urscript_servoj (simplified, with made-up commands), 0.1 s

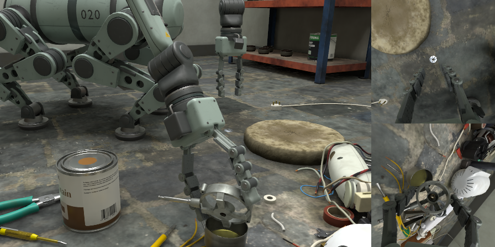R joints 34 36 -92 23 15 -9 8, 532 -596 86, 47 -38 -80, 73 -35 59, 90. L joints 38 14 -85 68 43 -63 10, 448 2 132, 3 -4 -100, -80 -60 0, 46. Torso joints 43. Camera 594 -1053 361, -25 92 -31, 96 26 1
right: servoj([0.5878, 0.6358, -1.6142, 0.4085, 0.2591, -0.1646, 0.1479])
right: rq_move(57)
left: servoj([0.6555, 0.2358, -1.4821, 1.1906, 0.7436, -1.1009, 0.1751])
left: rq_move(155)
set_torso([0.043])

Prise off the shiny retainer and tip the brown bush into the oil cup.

right: servoj([0.6028, 0.6173, -1.6900, 0.3787, 0.2211, -0.1458, 0.0592])
right: rq_move(77)
